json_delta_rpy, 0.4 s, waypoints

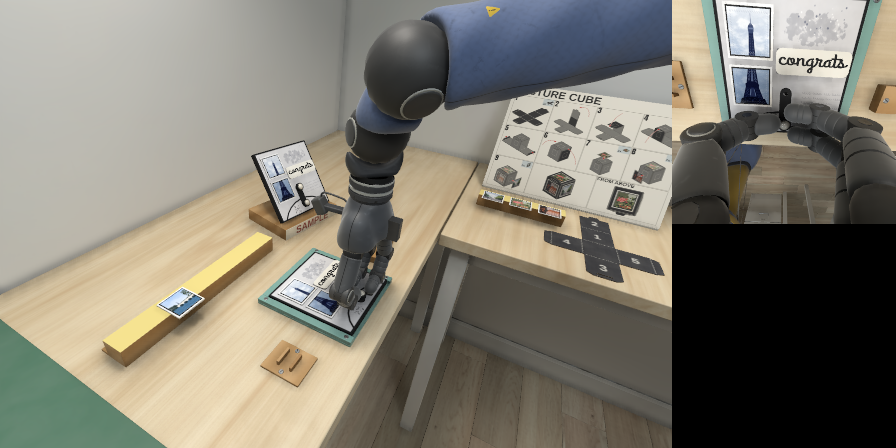R 535 -643 25, -1 0 -100, -31 -95 0, 5, tips 0 -16 159, 15 9 158, -15 15 162. Base. Camera 517 -213 415, 12 -84 -52, -98 -18 7

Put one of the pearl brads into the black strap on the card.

{"arm": {"position": {"x": -0.6, "y": 0.4, "z": -2.7}, "rotation": {"roll": -0.1, "pitch": 0.0, "yaw": 0.0}, "grip": 0.00, "thumb": {"thumb_x": 0.0, "thumb_y": 3.4, "thumb_z": -2.1}, "index": {"index_x": 0.0, "index_y": 0.5, "index_z": 0.1}, "middle": {"middle_x": 0.0, "middle_y": -6.9, "middle_z": -3.5}}}
